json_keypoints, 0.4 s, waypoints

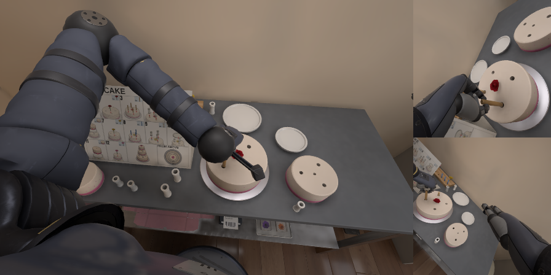R 445 -263 414, 2 3 -100, 83 55 3, 29, tips 56 104 74, 27 143 97, 4 154 102, -18 145 98, -40 123 85. L 430 112 166, 5 21 -98, -98 18 -1, 1, tips 15 -33 124, 16 -54 126, 6 -45 63, -10 -43 56, -22 -42 51. Base. Head 25 53. Camera 117 32 665, 55 26 -80, 42 -91 0
{"right": {"points": [443.4, -266.5, 533.6, 424.8, -277.1, 412.9, 465.9, -249.6, 414.3], "thumb": [55.5, 103.9, 74.4], "index": [26.5, 143.1, 97.0], "middle": [4.2, 153.7, 101.9], "ring": [-17.6, 144.7, 97.7], "little": [-40.2, 122.8, 85.0]}, "left": {"points": [423.6, 87.3, 282.9, 419.5, 114.2, 165.5, 440.5, 110.3, 165.8], "thumb": [15.4, -33.3, 123.9], "index": [16.1, -54.5, 125.7], "middle": [6.5, -45.0, 62.8], "ring": [-10.2, -42.8, 55.7], "little": [-21.8, -41.6, 51.1]}, "base": [0.0, 0.0, 0.000], "head": [0.437, 0.923]}

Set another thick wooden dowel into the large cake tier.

{"right": {"points": [443.6, -266.6, 533.5, 424.7, -277.4, 412.8, 466.3, -249.6, 414.2], "thumb": [55.9, 103.7, 74.4], "index": [26.5, 143.2, 96.9], "middle": [4.1, 153.7, 101.9], "ring": [-17.4, 144.8, 97.8], "little": [-40.1, 122.6, 85.1]}, "left": {"points": [423.8, 87.7, 274.7, 420.3, 114.5, 157.3, 440.0, 110.8, 157.6], "thumb": [15.4, -36.4, 122.9], "index": [16.7, -50.4, 124.2], "middle": [6.5, -45.0, 62.7], "ring": [-10.6, -42.3, 56.0], "little": [-21.3, -41.2, 52.0]}}
